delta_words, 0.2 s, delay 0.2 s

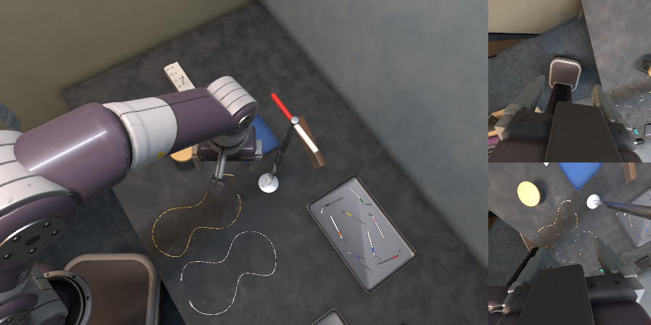R -3 621 225, 0 100 0, 100 0 2, 94. L -494 634 307, 0 100 0, 100 0 2, 94. Base. Camera 922, 5 94 34, 100 -5 0

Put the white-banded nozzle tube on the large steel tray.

R left 1 tipaway 0 L left 1 tipaway 0 B492479540
